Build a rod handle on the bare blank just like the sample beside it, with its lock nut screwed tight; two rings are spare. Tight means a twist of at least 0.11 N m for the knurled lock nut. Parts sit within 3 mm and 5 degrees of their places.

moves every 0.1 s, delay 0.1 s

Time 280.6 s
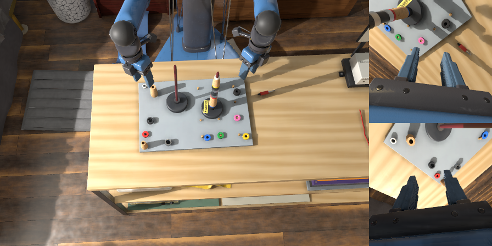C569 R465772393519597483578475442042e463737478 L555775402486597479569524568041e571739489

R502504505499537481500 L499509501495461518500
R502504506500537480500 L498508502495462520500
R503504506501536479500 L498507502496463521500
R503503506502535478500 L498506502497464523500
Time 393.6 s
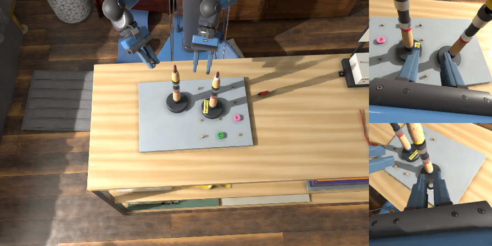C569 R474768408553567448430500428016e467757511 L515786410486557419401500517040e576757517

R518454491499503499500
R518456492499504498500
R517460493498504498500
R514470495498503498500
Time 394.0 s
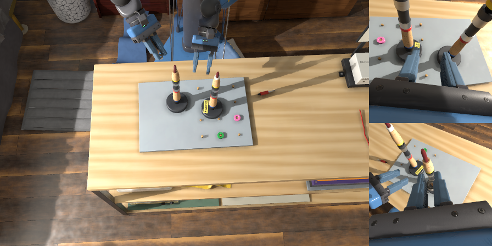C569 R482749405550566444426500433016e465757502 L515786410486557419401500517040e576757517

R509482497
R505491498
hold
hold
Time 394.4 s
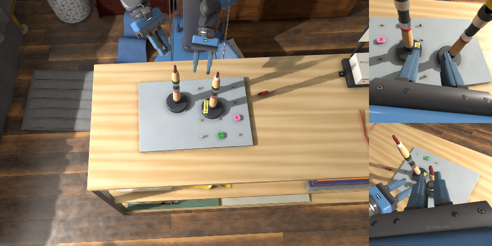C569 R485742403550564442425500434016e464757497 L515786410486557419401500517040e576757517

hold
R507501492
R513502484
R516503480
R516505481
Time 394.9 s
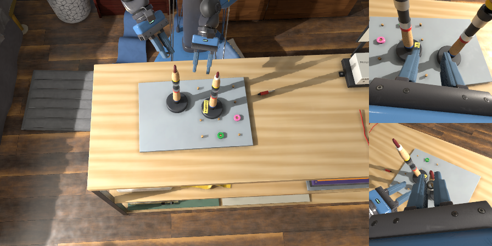C569 R488742400550564442425500434016e464756494 L515786410486557419401500517040e576757517

R511505487
R505506494
R501510499
R500514501
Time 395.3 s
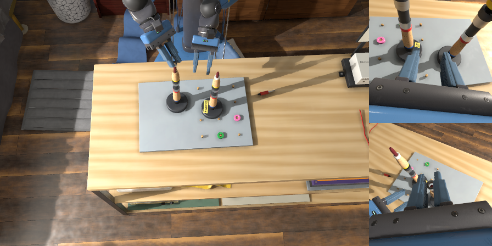C569 R493745394550564442425500434016e465756491 L515786410486557419401500517040e576757517

R500516500
R499517500
R499515500
R500512500
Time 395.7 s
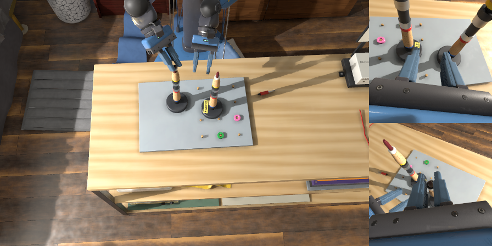C569 R493751394551564442425500434016e465756496 L515786410486557419401500517040e576757517

R500507500
R499503500500500500515
R499501500500500500513
hold
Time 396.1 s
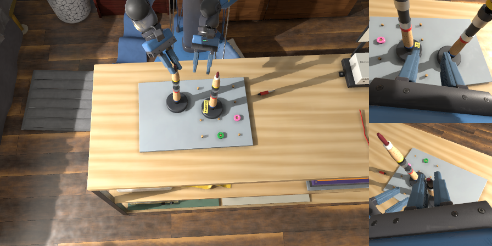C569 R493755394550564442425500434016e465757498 L515786410486557419401500517040e576757517

hold
hold
hold
hold
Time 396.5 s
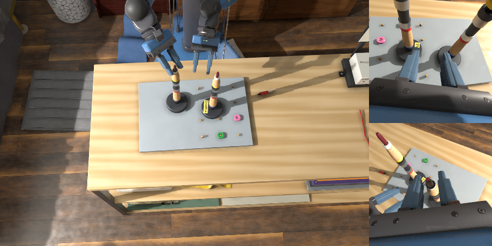C569 R493755394550564442425500434029e465757498 L515786410486557419401500517040e576757517

hold
R496499506
R489498513
R479495524
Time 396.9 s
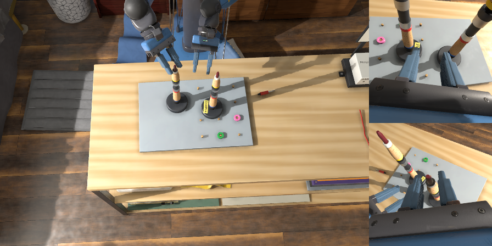C569 R491755396550564442425500434029e465757498 L515786410486557419401500517040e576757517

R471493532500500500540
R468491536500500500540
R470490535501500500540
R479492526501500500540
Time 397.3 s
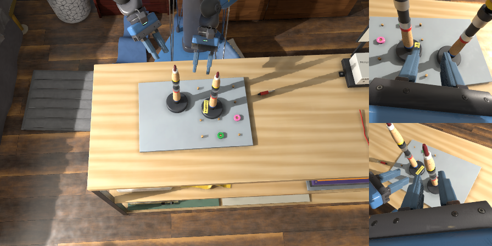C569 R479752410550564442425500434035e466757508 L515786410486557419401500517040e576757517

R488495516500500500540
R494498508500500500538
R498499502
hold
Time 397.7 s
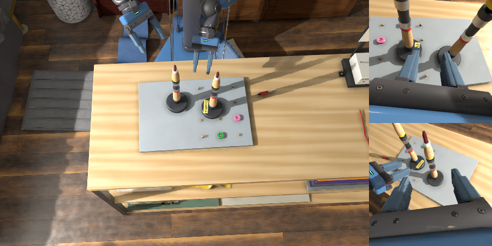C569 R474750416550564442424500435080e467757512 L515786410486557419401500517040e576757517

hold
hold
hold
hold
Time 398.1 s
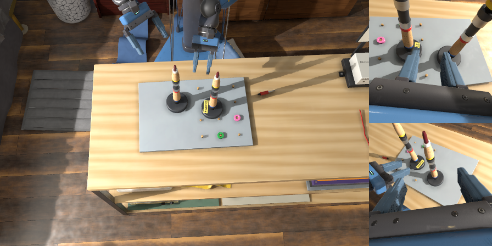C569 R474750416550564442424500435094e467757512 L515786410486557419401500517040e576757517

hold
hold
hold
hold
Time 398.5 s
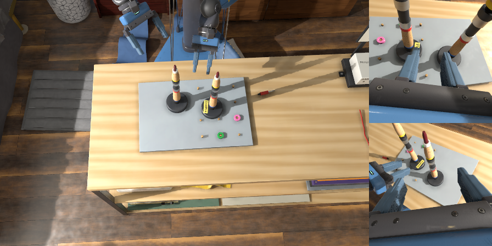C569 R474750416550564442424500435094e467757512 L515786410486557419401500517040e576757517

done
